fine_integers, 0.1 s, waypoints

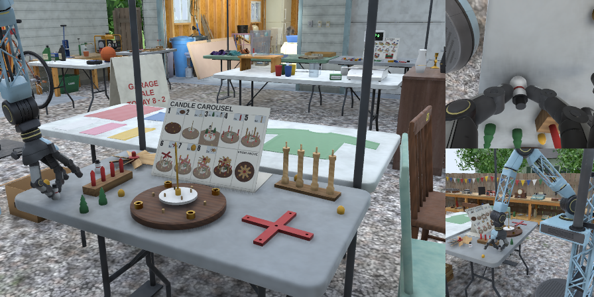R 450 350 38, 17 -17 -97, 85 52 6, 15, tips 0 -21 175, 30 107 170, 0 17 177, -30 107 170. Base. Camera -28 -978 578, 65 69 -30, 72 -69 -1
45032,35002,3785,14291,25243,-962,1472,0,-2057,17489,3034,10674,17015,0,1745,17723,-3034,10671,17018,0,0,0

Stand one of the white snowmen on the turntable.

45188,34979,4831,14234,25140,-1002,0,0,-1405,17232,3034,9863,17475,0,554,17285,-3034,9860,17477,0,1,0
